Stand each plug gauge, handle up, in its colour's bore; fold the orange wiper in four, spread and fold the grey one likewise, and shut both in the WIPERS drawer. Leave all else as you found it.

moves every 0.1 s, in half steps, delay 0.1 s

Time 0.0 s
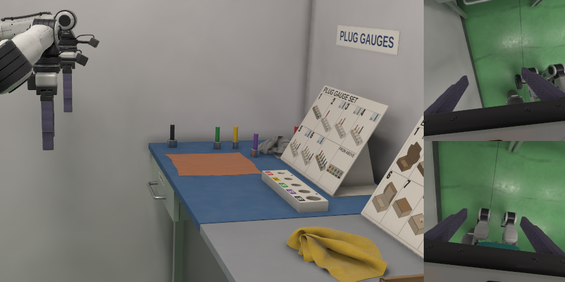C513 R404587601500600500524500403128e404532527 L392583701500600500524500403128e321533687

hold
R500496500 L500496500
R500488500e500488500 L500488500e500488500
R500478500e500476500 L500478500e500476500
R500466500e500466500 L500466500e500466500
R500456500e500460500 L500456500e500460498
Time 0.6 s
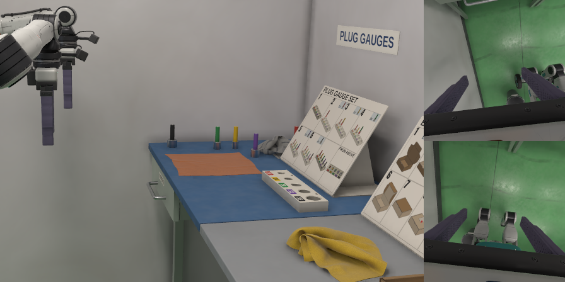C513 R404582601500600500524500403128e404528527 L392578701500600500524500403128e321529687

R500448500e498456502 L500448500e503454497
R500454500e498458502 L500454500e500458498
R500460500e500460500 L500460500e500460500
R500462500e500460500 L500462500e500460502
R500460500e500458500 L500460500e500460500
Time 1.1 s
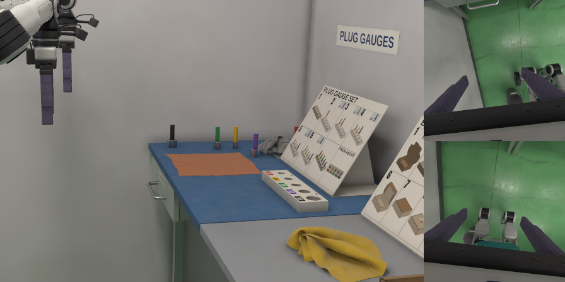C513 R404570601500600500524500403128e404516527 L392566701500600500524500403128e321517687

R500462500e500460500 L500462500e500460500
R500460500e500460500 L500460500e500460500
R500458500e500460500 L500458500e500460500
R500460500e500460500 L500460500e500460500
R500462500e500460500 L500462500e500460500
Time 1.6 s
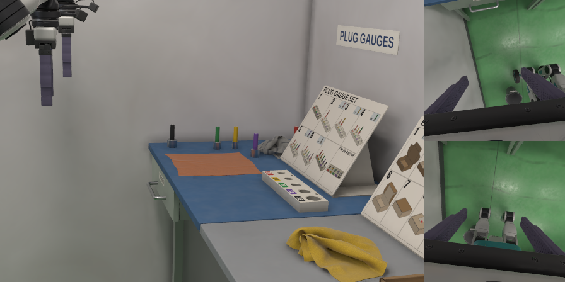C513 R404559601500600500524500403128e404505527 L392555701500600500524500403128e321506687

R500462500e500460500 L500462500e500460500
R500462500e502462500 L500462500e500460502
R500458500e500460500 L500458500e500458500
R500460500e500460500 L500460500e500460500
R500460500e500460500 L500460500e500460500
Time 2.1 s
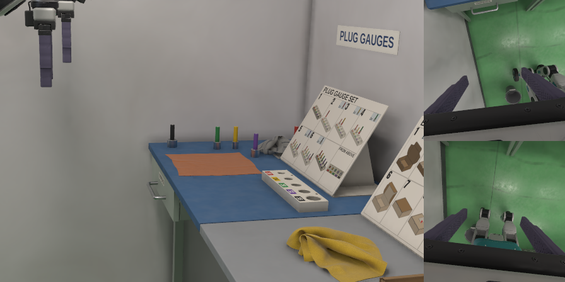C513 R404548601500600500524500403128e404494527 L392544701500600500524500403128e321495687

R500462500e500460500 L500462500e500462502
R500468500e502462498 L500468500e497464503
R500480500e504470499 L500480500e497472503
L500492500
hold
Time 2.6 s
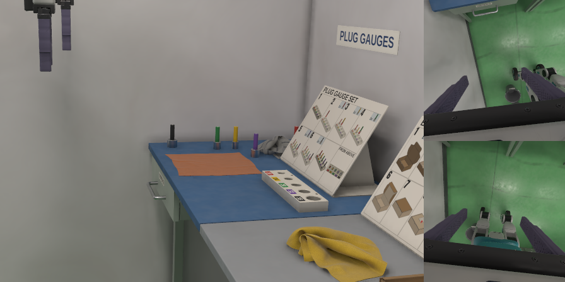C513 R404541601500600500524500403128e405486527 L392537700500600500524500403128e321487688

hold
hold
hold
R500498500
B501500506
B503500518
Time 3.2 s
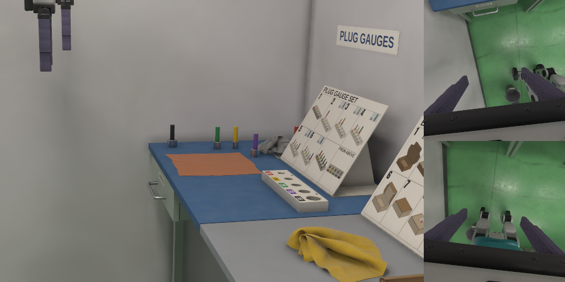C513 R404541601500600500524500403128e405486527 L392537701500600500524500403128e320487688

B506500531
L497500503 B508500544
R500500502 B509501554
L498500502 B511501563
B512501569
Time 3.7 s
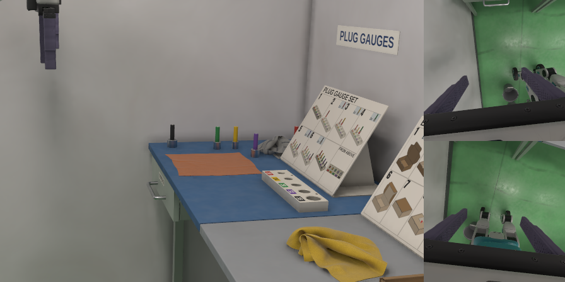C513 R401541615500600500539500408128e414486544 L374537712500600500539500408128e302487687

R500500502 B513501573
B513501574
L498500500 B512500573
B511500568
B511501561
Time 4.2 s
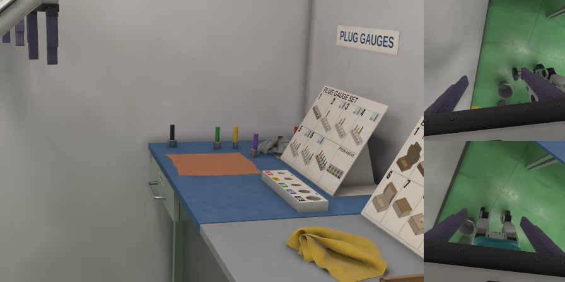C513 R390541638500600500562500422128e422486573 L337537723500600500562500422128e275487680

B510501553
L502500500 B507500543
B505500530
R501498496 L502496498 B503500516
L504498501 B502500504
